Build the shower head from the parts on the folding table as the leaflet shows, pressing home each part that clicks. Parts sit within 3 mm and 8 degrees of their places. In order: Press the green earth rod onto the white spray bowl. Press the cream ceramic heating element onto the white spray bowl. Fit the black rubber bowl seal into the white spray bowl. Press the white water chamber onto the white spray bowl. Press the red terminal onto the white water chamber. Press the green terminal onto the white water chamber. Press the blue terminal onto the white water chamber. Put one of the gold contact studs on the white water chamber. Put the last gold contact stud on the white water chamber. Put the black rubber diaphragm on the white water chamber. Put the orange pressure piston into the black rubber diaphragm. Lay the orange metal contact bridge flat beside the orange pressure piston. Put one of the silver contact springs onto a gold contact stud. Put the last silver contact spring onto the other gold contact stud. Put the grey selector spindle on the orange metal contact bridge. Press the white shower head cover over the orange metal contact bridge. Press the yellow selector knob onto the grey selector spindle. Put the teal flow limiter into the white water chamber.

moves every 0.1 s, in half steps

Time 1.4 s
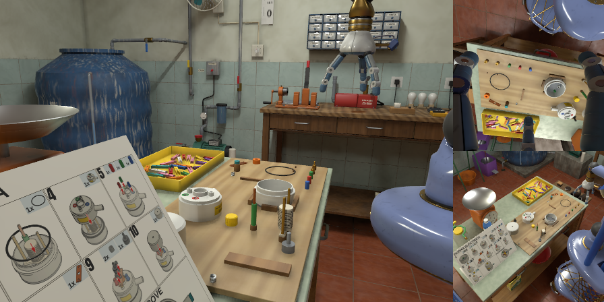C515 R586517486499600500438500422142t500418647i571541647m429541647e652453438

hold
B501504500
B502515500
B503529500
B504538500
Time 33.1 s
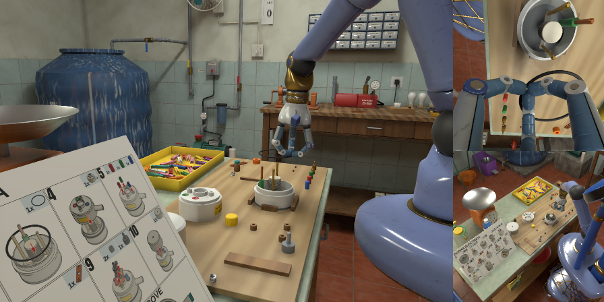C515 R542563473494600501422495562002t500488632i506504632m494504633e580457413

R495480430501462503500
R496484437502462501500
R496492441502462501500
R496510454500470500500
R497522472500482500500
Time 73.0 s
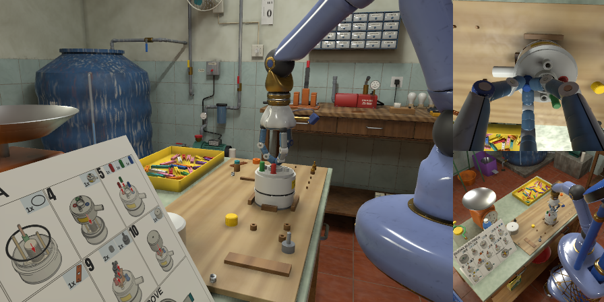C515 R532564466502600503426503433006t500486645i508505643m491505644e578458415

R500500500
R500494500
R500490500
R502490501i485491490m516491489
R502492501
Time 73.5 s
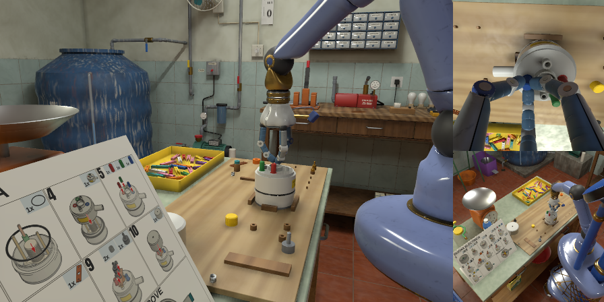C515 R532563466503600502426504433007t500486645i509505644m491505645e579458414

hold
hold
R500500500t500510495i488493492m512493492
R500504500t500504499i496497498m504498498
Rt500499500i501500500m499500500
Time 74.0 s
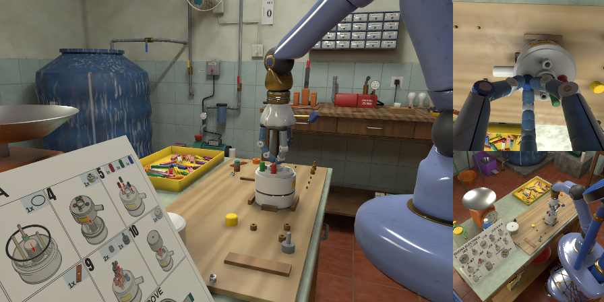C515 R532563466502600503426504433009t500485646i509505645m490505645e579458415

Ri501501500m499501500
Rt500498499i501501500m499501500
Ri502501500m499501500
Ri501501500
Rt500494500i507504500m493504500
Rt500494501i508504501m492504501
Rt500495501i507504501m493504501
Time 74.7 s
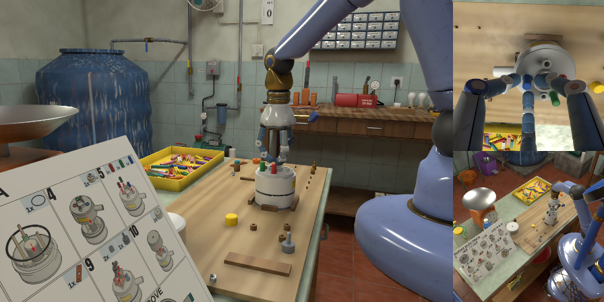C515 R532563466502600503426504433025t500478646i517510645m482510646e579458415

Ri505502501
Rt500499501
Ri502501501
Rt500499500m499501500
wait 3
R502476505t500497500i502501500m497502500
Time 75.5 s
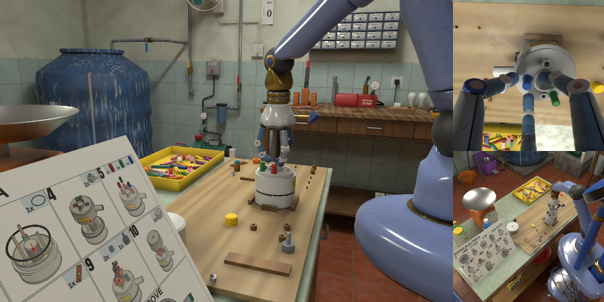C515 R532563466503600502426504433032t500476646i521512647m479512646e579458415

R509458515t500494500i505503500m495503500
R529464542500502500500t500495500
R545486571499504502500e501502522
R554506586497506501500
R556516589
